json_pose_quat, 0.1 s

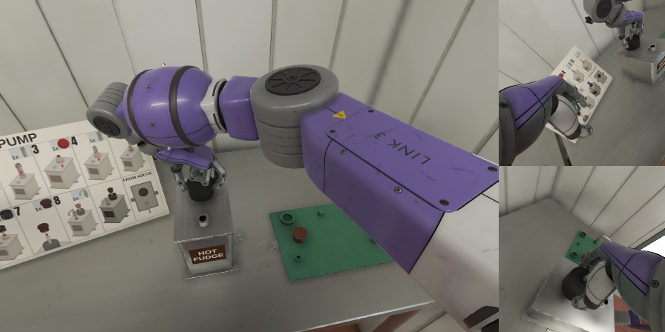R 510 -33 1030, 0 0 -100, -18 -98 0, 50, tips 11 14 124, 24 79 125, 6 80 126, -11 43 55. L 402 323 1134, 0 1 -100, -91 41 0, 37, tips 15 -21 125, 24 -73 125, 6 -73 126, -10 -40 66. Base. Head -17 41. Camera 113 -25 1417, 72 -22 -66, -30 -96 0
{"right": {"position": [0.510, -0.033, 1.030], "rotation": [0.001, 0.996, -0.092, 0.001], "gripper": 0.050, "thumb": [0.011, 0.014, 0.124], "index": [0.024, 0.079, 0.125], "middle": [0.006, 0.080, 0.126], "ring": [-0.011, 0.043, 0.055]}, "left": {"position": [0.402, 0.323, 1.134], "rotation": [0.001, -0.543, 0.840, 0.003], "gripper": 0.037, "thumb": [0.015, -0.021, 0.125], "index": [0.024, -0.073, 0.125], "middle": [0.006, -0.073, 0.126], "ring": [-0.010, -0.040, 0.066]}, "base": [0.000, 0.000, 0.000], "head": [-0.301, 0.722]}

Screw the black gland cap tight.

{"right": {"position": [0.511, -0.033, 1.030], "rotation": [0.000, 0.995, -0.100, 0.001], "gripper": 0.037, "thumb": [0.010, 0.014, 0.124], "middle": [0.006, 0.079, 0.126]}}
